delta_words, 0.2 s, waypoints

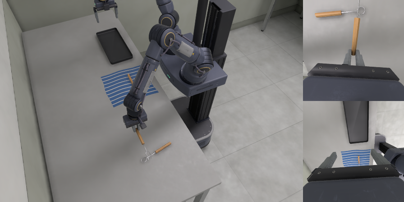R -288 864 1328, 0 100 0, 92 0 39, 110. L -96 1082 662, 0 100 -1, -91 -1 -41, 13. Base. Camera 1195, -1 79 61, 100 2 0

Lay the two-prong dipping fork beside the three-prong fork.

R right 0 L right 21 up 15 away 43 tipaway 1 cw 1 close 13 B500500500
